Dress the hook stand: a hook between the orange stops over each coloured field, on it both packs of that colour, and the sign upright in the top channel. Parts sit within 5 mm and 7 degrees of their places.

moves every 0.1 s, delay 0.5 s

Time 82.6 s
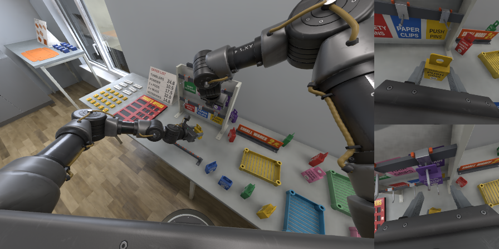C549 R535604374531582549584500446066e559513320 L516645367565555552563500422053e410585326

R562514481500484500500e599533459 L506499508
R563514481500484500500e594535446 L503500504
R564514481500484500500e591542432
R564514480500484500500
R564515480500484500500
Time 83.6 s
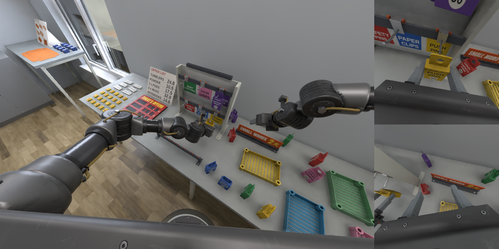C549 R590617354504582557600500493069e637534288 L531643374548555568582500443053e432588328

R563515480500484500500
R563515479500484499500
R562514480500484499500
R562514480500484499500
R564515479500484500500
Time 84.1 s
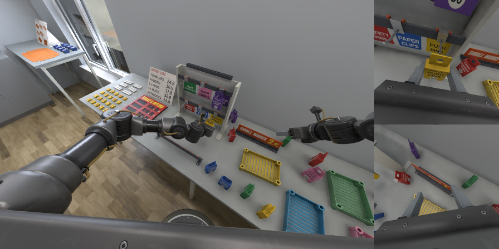C549 R622625345488582556598500521069e655548253 L531643374548555568582500442053e432588328

R562516480500484500500
R558518481500485500500
R548518485500488499500
R532517490500492499500
R517514495500495499500
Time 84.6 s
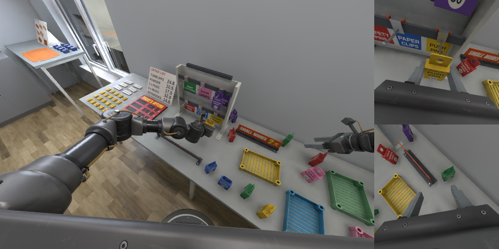C549 R653632335473582551589500547069e657552242 L531643374548555568582500442053e432588328

R507510497
R502506499
R500502500
hold
hold
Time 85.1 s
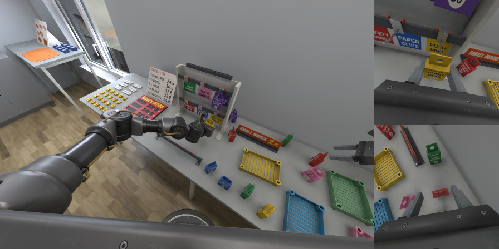C549 R678640326462581544576500565069e654556257 L531643374548556568582500442053e432588328

hold
hold
hold
R499499500
hold
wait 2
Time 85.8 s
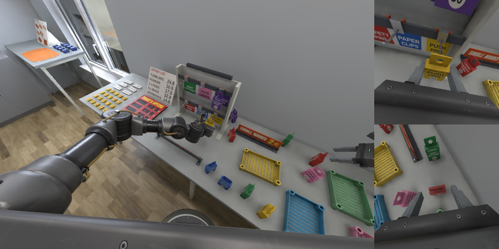C549 R680643326462582543574500567069e653558260 L531643374548555568582500442053e432588328

R499508501 L502500505500499500500
R497518502500501500500 L505500509501499500500
R495530504 L507502512
R495536505 L507504512
R495532505 L508504513
R496523503 L510503515
R497512502 L511502515
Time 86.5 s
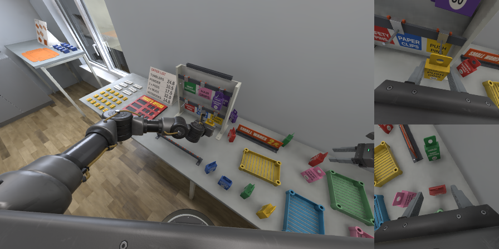C549 R680645326462582543575500567069e653558260 L532643376547555568582500443053e432588328

R499506501 L510502515
L507502510
L504502506
hold
L500500501
